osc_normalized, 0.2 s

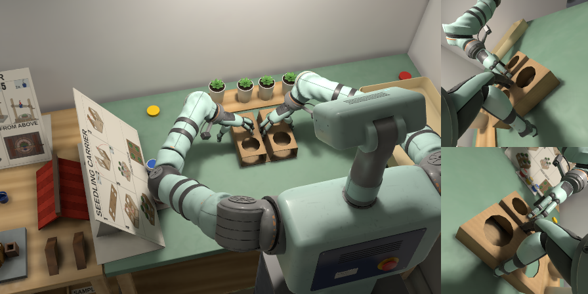R 521 -32 42, 0 -11 -99, 2 99 -11, 81, tips 13 -4 105, 18 90 103, 3 90 104. L 523 112 57, 1 -10 -99, 2 99 -10, 81, tips 13 13 101, 18 -92 103, 3 -93 104. Base. Camera -426 414 1363, 57 -15 -81, -24 -97 1

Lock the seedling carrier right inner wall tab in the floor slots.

[0.001, -0.012, -0.001, 0.000, 0.000, 0.000, -0.69, -0.001, 0.016, 0.000, 0.004, -0.013, 0.005, 0.000, -0.006, 0.006, 0.000, 0.002, 0.000, 0.000, 0.000, 0.000, -1.00, 0.000, 0.000, 0.000, 0.000, 0.000, 0.000, 0.000, 0.000, 0.000, 0.000, 0.000, 0.000]
